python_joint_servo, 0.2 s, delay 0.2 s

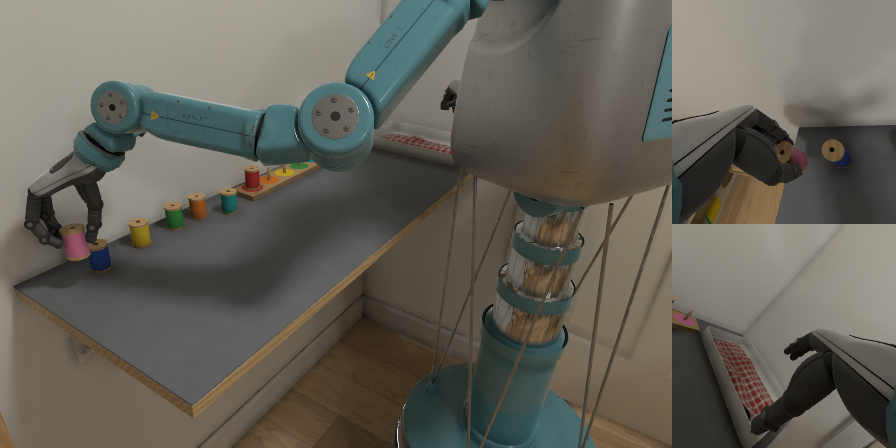R joints 15 8 -68 113 -58 -104 74, 381 -63 136, 46 -22 -86, 78 -36 51, 96, tips 16 -12 123, 21 106 124, 4 106 125. L joints -11 42 53 72 22 -61 25, 223 787 91, 1 3 -100, -30 -95 -3, 27, tips 15 -23 125, 22 -64 127, 4 -66 125. Torso joints 360. Base. Camera -520 757 461, 77 -43 -47, -48 -88 3
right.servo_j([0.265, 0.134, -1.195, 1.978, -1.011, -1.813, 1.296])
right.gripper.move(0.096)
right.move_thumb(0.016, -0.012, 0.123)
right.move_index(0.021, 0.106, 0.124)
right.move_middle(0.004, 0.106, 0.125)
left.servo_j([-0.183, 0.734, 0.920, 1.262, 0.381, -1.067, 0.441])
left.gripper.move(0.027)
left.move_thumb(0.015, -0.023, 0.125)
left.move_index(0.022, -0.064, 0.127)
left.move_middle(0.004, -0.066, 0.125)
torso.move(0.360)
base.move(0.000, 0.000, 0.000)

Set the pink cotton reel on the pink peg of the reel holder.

right.move_index(0.021, 0.106, 0.125)
left.servo_j([-0.227, 0.640, 0.882, 1.612, 0.358, -1.252, 0.504])
left.gripper.move(0.011)
left.move_thumb(0.017, -0.034, 0.123)
left.move_index(0.021, -0.055, 0.124)
left.move_middle(0.005, -0.064, 0.125)
